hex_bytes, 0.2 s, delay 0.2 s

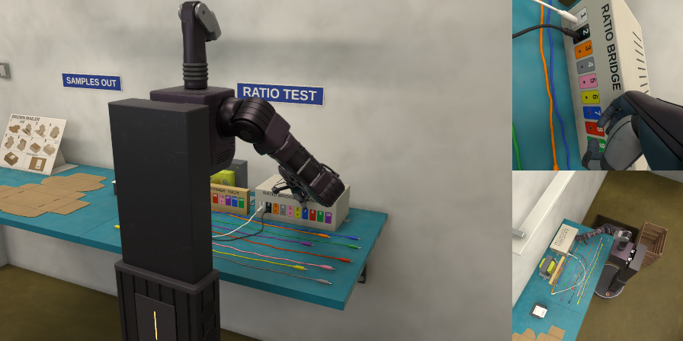R 179 633 1558, 45 89 -13, -2 15 99, 10, tips 15 24 90, 15 55 91, 6 37 62, -8 34 55, -18 33 50. Base. Camera 724, 0 30 95, 100 0 0

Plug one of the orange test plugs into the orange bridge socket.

78B79F8EB84B7D29B2E05800800800800800800800800800800800800800800800800800800
